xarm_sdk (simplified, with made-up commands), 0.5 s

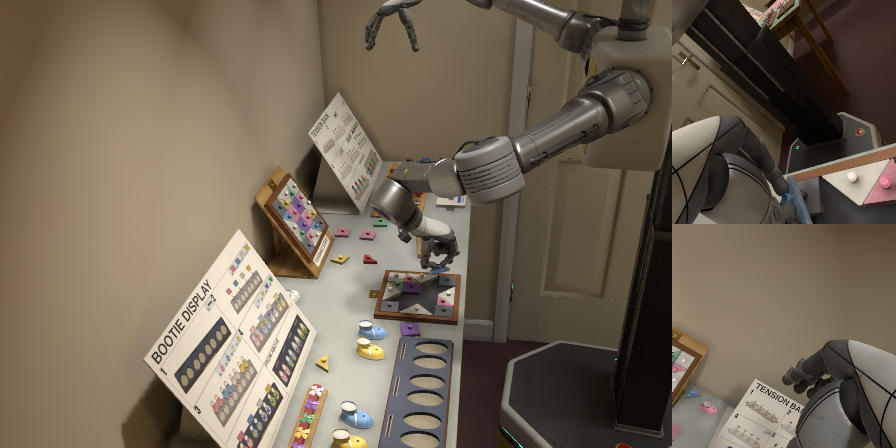R 624 -11 518, 5 0 -100, 100 0 5, 104, tips 9 -10 133, 25 112 135, 7 113 135, -11 113 131. L 432 312 62, 1 -11 -99, 85 53 -5, 0, tips 18 -39 122, 19 -63 123, 7 -47 75, -11 -45 66. Camera 194 1583 880, 32 -82 -47, -94 -33 -6
right.set_servo_cartesian([624.2, -10.5, 518.3, 177.0, 0.0, 90.1])
right.set_gripper_position(850)
right.move_thumb(8.8, -9.9, 133.1)
right.move_index(24.9, 112.2, 134.9)
right.move_middle(6.5, 112.7, 135.3)
right.move_ring(-11.4, 113.1, 131.3)
left.set_servo_cartesian([432.4, 311.7, 62.3, -176.9, 5.7, 122.2])
left.set_gripper_position(0)
left.move_thumb(17.8, -38.9, 121.9)
left.move_index(18.8, -62.8, 123.3)
left.move_middle(6.9, -46.6, 74.9)
left.move_ring(-10.8, -44.5, 66.5)

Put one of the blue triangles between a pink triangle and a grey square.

right.set_servo_cartesian([624.5, -10.8, 518.4, 177.0, 0.0, 90.1])
left.set_servo_cartesian([417.0, 336.2, 40.2, -177.0, 5.9, 142.1])
left.move_thumb(17.8, -39.8, 121.9)
left.move_index(19.0, -60.4, 122.1)
left.move_middle(6.8, -46.9, 74.6)
left.move_ring(-10.8, -44.7, 66.3)
